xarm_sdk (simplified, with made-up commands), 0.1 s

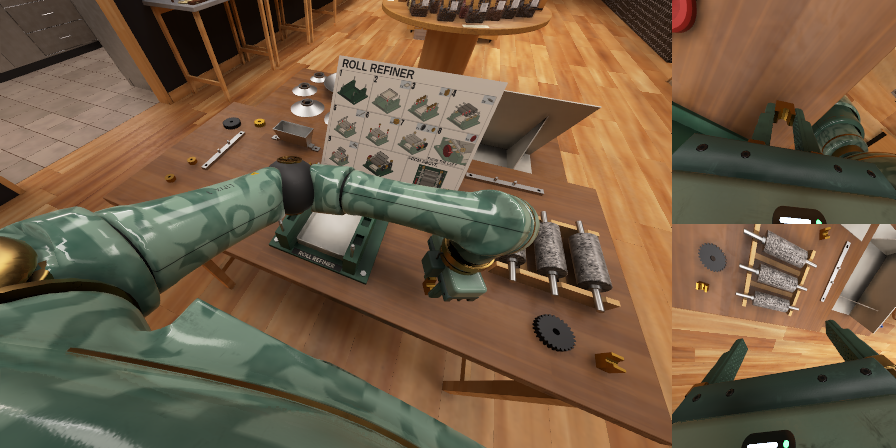R 524 -378 1146, 33 0 -94, 79 54 28, 110. L 373 -85 885, 0 0 -100, -91 -40 0, 26. Base. Camera 150 28 1319, 53 23 -82, 40 -92 0
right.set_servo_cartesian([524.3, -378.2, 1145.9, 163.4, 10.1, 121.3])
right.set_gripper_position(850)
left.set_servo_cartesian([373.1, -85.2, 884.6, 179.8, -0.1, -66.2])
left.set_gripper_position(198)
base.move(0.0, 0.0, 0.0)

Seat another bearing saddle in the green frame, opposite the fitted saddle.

right.set_servo_cartesian([524.3, -377.9, 1146.1, 163.4, 10.1, 121.2])
left.set_servo_cartesian([384.7, -57.8, 905.5, 179.9, -0.1, -67.7])
left.set_gripper_position(2)
